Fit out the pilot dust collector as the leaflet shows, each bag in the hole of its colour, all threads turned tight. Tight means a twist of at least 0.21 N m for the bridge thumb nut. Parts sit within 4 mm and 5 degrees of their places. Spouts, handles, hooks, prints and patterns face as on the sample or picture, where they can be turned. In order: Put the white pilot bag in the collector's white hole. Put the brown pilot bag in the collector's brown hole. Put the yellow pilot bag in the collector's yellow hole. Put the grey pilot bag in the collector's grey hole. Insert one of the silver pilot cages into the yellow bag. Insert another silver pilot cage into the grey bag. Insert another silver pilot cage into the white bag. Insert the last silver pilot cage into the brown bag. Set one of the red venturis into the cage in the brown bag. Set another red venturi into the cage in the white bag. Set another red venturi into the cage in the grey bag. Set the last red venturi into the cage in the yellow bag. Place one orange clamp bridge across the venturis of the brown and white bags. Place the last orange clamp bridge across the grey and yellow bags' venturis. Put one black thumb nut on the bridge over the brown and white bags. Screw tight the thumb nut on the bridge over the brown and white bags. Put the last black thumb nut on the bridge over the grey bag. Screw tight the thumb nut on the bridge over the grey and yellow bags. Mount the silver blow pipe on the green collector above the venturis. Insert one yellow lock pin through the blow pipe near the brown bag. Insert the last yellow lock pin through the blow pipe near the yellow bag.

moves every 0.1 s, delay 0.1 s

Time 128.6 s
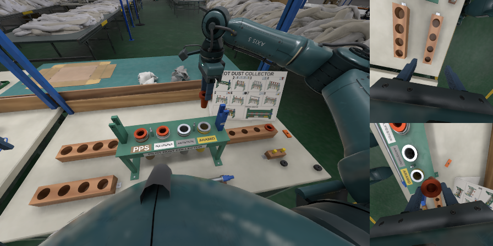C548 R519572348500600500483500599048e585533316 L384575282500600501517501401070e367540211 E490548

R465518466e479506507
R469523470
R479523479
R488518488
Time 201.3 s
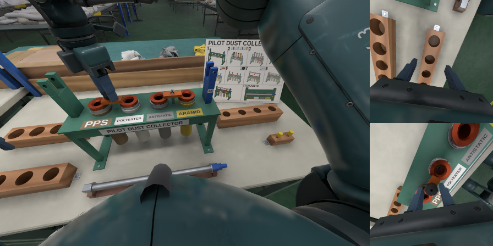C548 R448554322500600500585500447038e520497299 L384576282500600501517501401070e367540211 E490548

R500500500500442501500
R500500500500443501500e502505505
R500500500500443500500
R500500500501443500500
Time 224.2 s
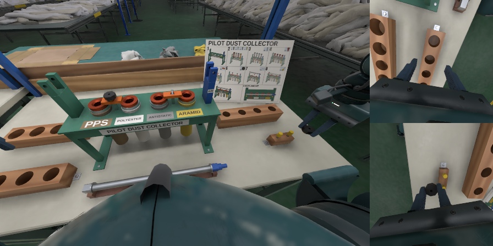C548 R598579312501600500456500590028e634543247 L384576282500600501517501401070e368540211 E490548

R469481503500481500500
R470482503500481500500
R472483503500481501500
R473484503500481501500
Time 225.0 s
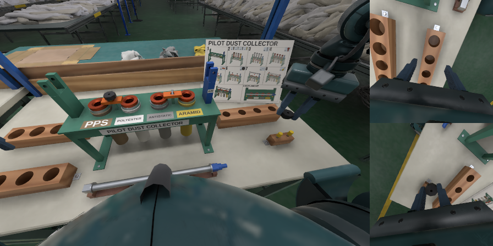C548 R574564314500600500415500552028e630533268 L384576282500600501517501401070e367540211 E490548

R475484503500481500500e489481521
R475485502500481500500
R475485502500481500500
R476484503500481501500
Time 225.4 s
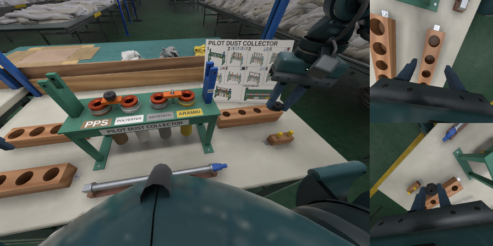C548 R563557315500600500403500526028e626525278 L384576282500600501517501401070e367540211 E490548

R475484503500481500500
R475484503500481500500
R474484502500481500500
R474483503500482501500e481483517
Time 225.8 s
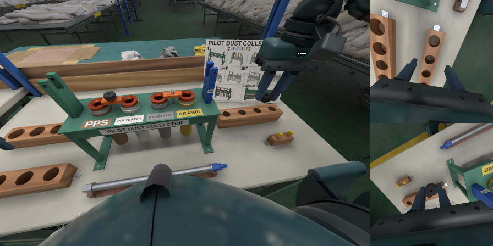C548 R552551317500600500400500498028e619519287 L384576282500600501517501401070e367540211 E490548

R473483503500481500500e480481516
R472482503500481500500
R471482503500481500500
R469481504500481501500
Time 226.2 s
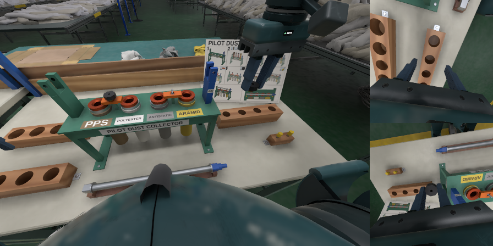C548 R541543318500600500404500471028e610511294 L384576282500600501517501401070e367540211 E490548

R466481504500481501500e471480514
R463480505500481500500e467475511
R459480506501482500500e462477512
R454485509501483500500e457484516
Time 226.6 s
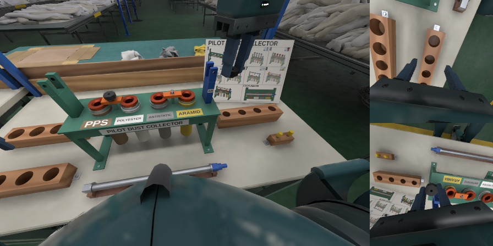C548 R526535320500600500416500445028e597503301 L384576282500600501517501401070e367540211 E490548

R449491511500483500500e452488517
R449504513500484500500
R452516514501487501500
R458527514500489501500
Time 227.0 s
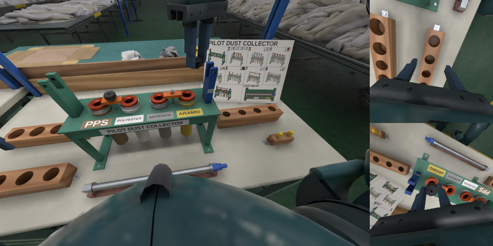C548 R505533325500600500432500427028e578498307 L384576282500600501517501401070e368540211 E490548

R465532513500491501500
R477529509501494501500
R488522505501496500500
R496512502
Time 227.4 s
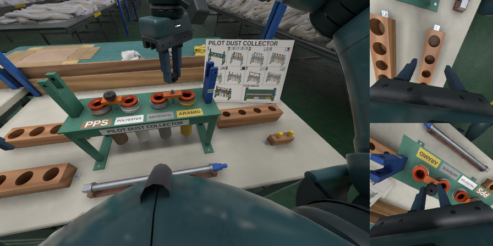C548 R492545329499600501441500419028e565503313 L384576282500600501517501401070e368540211 E490548

hold
hold
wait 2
R501505500e502499499
R501510499
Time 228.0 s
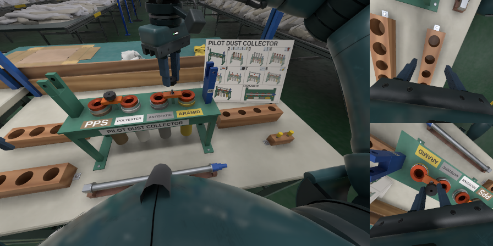C548 R491547329500600501442500419028e564505314 L384576282500600501517501401070e367540211 E490548

R501512499
R500511500
R500511501
R500510501500504501500
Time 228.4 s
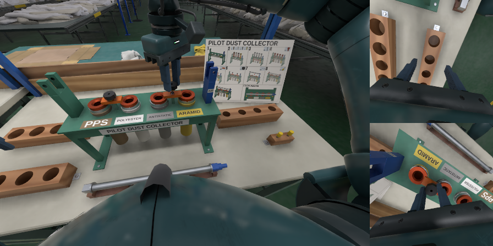C548 R492552329500600501442500419028e565506314 L384576282500600501517501401070e367540211 E490548

R500506500500522501500
R500504501500542500500
R500504501500552500500e501490495
R500503501500554501500e502488494
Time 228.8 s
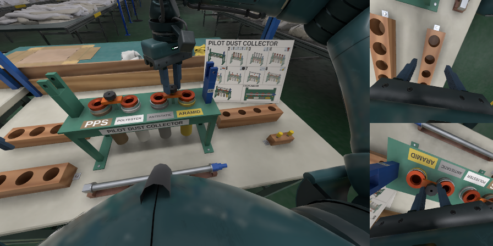C548 R491554329500600501420500440028e565506314 L384576282500600501517501401070e367540211 E490548

R501503501500555500500
R501503501500555500500
R501503501500554500500e500489494
R501503501500554500500
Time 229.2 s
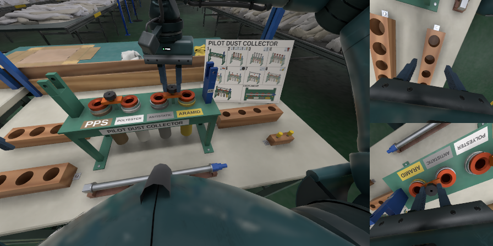C548 R491554329500600501401499513028e565501312 L384576282500600501517501401070e368540211 E490548

R501503501500555500500
R501503501500555500500e499487492
R501503500500554500500
R501503500500554500500
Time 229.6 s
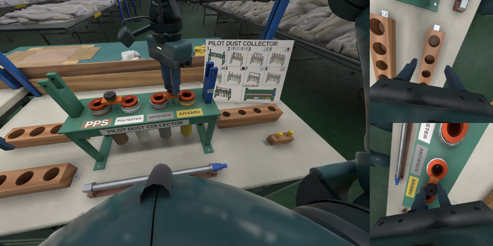C548 R491554329499600500439499580028e564496309 L384576282500600501517501401070e368540211 E490548

R501503500500555500500e497487490
R501503500500555500500
R501503500499555500500
R501503500499555500500e494485488
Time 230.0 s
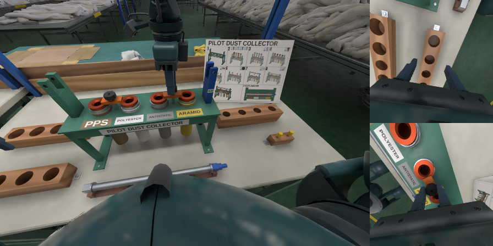C548 R491554329499600501513499599028e563490305 L384576282500600501517501401070e368540211 E490548

R501503500500555500500
R501503500499555500500
R500503499499554500500
R500503499499554500500
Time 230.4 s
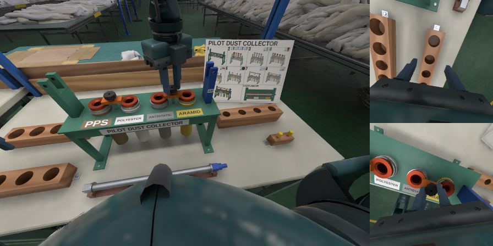C548 R491554329499600501580500560028e560484300 L384576282500600501517501401070e368540211 E490548

R500503499499554500500e489486485
R500503499499555500500e493490490
R500503499499555500500e498497497
R500503499499555500500e500500499
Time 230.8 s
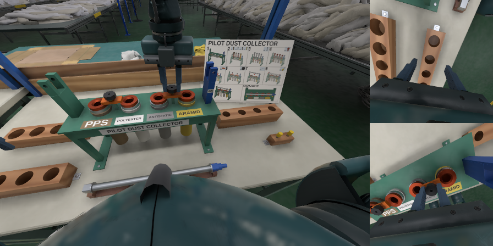C548 R492554329500600501599500487028e556479295 L384576282500600501517501401070e368540211 E490548

R500503499499554500500e501502501
R500503499499554501500e502502502
R500503499499554501500e502502503
R499503499499552500500
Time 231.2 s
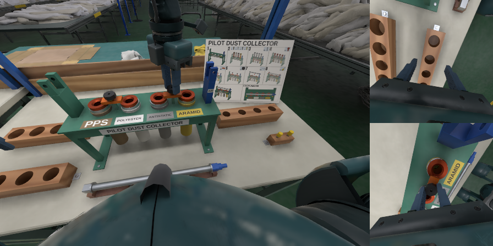C548 R492554329500600501561501421028e556479294 L384576282500600501517501401070e367540211 E490548

R499503500499533501500
R499503500499513501500
hold
hold
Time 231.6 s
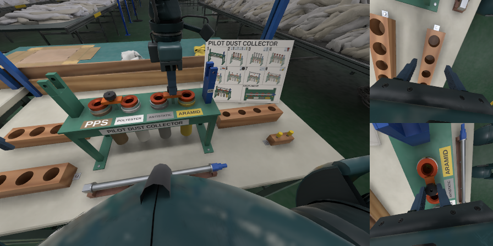C548 R492554329500600501517501401028e555478293 L384576282500600501517501401070e367540211 E490548

R500500500500500500500
hold
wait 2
R500500500500500500511
hold
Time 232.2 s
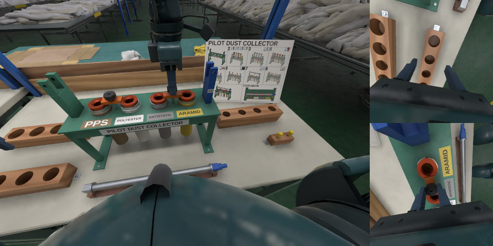C548 R492554329500600501516501401030e555478293 L384576282500600501517501401070e367540211 E490548

hold
hold
R500500500500499500500
R499501500500482500500
R499503500500461500500
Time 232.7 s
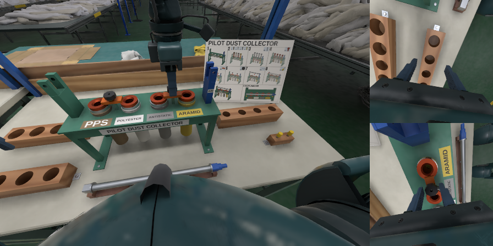C548 R492554329500600501517501401039e555478293 L384576282500600501517501401070e367540211 E490548

R500502500500450500500
R500501500500447500500
R500500500500446500500
R500500500500446500500
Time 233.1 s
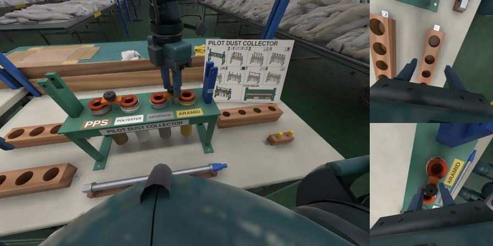C548 R491554329499600501573501432039e559483299 L384576282500600501517501401070e367540211 E490548

R501500500500447500500e507513511
R501500500500447500500
R500501500500446500500
R500501500500446500500e505513510
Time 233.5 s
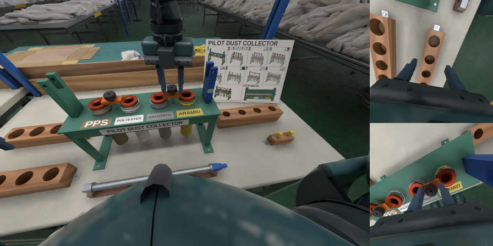C548 R492554329500600500600500504039e562489304 L384576282500600501517501401070e367540211 E490548

R500500500500446501500
R500500500500446500500
R500500500500446500500e502512508
R500500500500447500500
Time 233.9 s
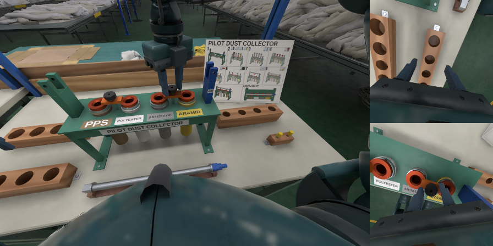C548 R492555329499600500568500573039e564495309 L384576282500600501517501401070e367540211 E490548

R500500500500446500500
R500501500500446500500
R500500500500446500500e502511505
R500500500500446501500
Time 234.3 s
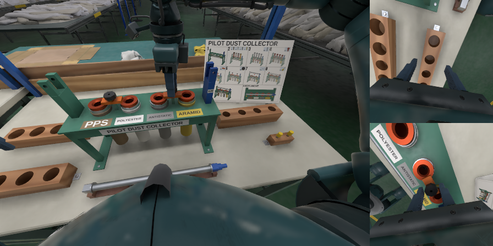C548 R492555329500600500496500600039e565501312 L384576282500600501517501401070e367540211 E490548

R500500500500446501500
R500500500500447500500e500509505
R500500500500446500500
R500500500500446500500
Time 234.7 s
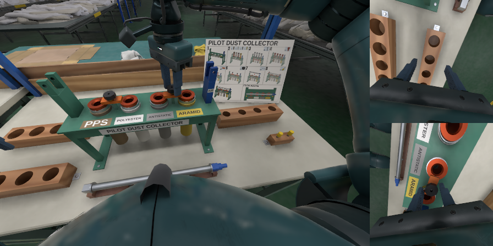C548 R492554329499600500427499568039e566505314 L384576282500600501517501401070e367540211 E490548

R500500500500446500500
R500500500501448500500e499507503
R500500500501464500500
R500500500500485500500
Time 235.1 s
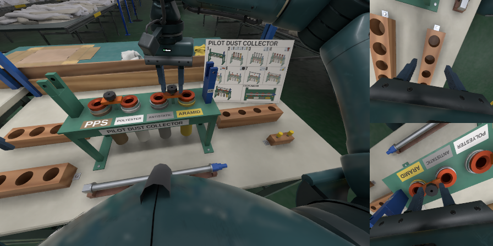C548 R491554329499600500400499497039e565509316 L384576282500600501517501401070e367540211 E490548

hold
R500500500500500500482
hold
hold
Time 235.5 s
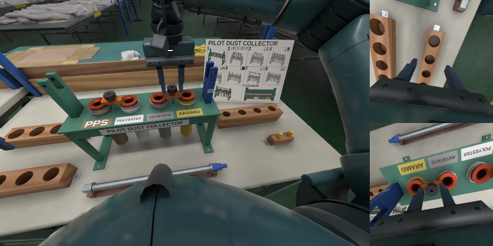C548 R491554329499600500401499483036e565510316 L384576282500600501517501401070e367540211 E490548

hold
R501500500500502500500
R501500500500518500492
R501500500500538499500
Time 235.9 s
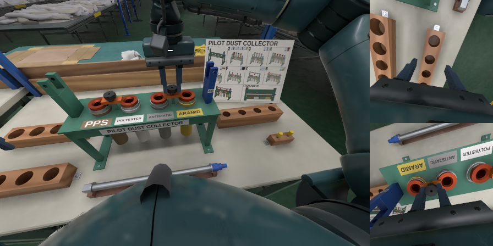C548 R491554329499600501401499484028e565510316 L384576282500600501517501401070e368540211 E490548

R501500500499550500500
R501500500499554500500
R501500500499554500500e500487494
R501500500499553500500
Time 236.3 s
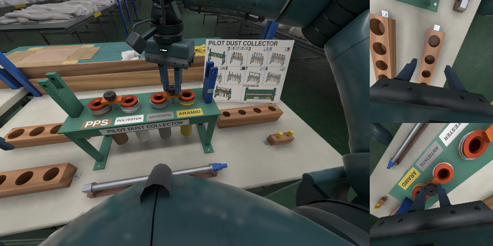C548 R491554329499600501412499547028e566507315 L384576282500600501517501401070e368540211 E490548

R501500500499554500500
R500500500499554500500
R500500500499553500500
R500500500499553500500e499487493
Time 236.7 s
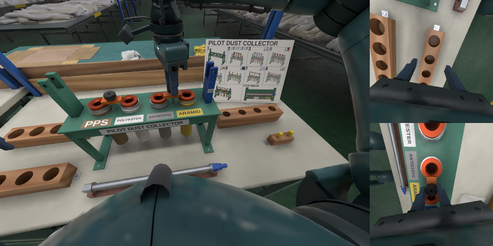C548 R491554329499600501469499595028e565502312 L384576282500600501517501401070e368540211 E490548

R500500500499553500500
R500500500499554500500
R500500500499554501500
R500500500499553501500
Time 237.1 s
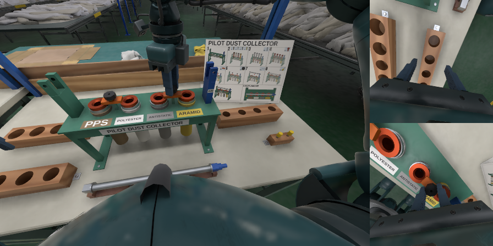C548 R491554329500600501545499589028e564497310 L384576282500600501517501401070e367540211 E490548

R500500500499553501500e497486491
R500500500499553501500
R500500500499553501500
R500500500499554501500
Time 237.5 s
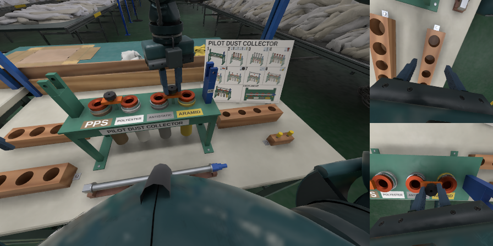C548 R492555329500600501595500533028e563491306 L384576282500600501517501401070e368540211 E490548

R500500500500553501500
R500500500500553501500e494485487
R500500500500553501500
R500500500500553501500
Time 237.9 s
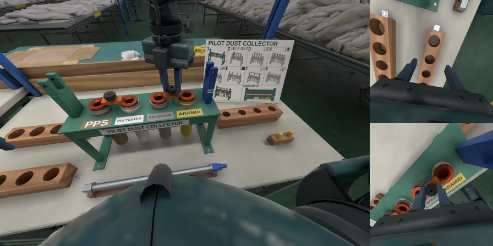C548 R491555329500600500590500456028e560485301 L384576282500600501517501401070e367540211 E490548

R500500500500553501500
R500500500500553501500
R500500500500553501500
R500500500500552500500
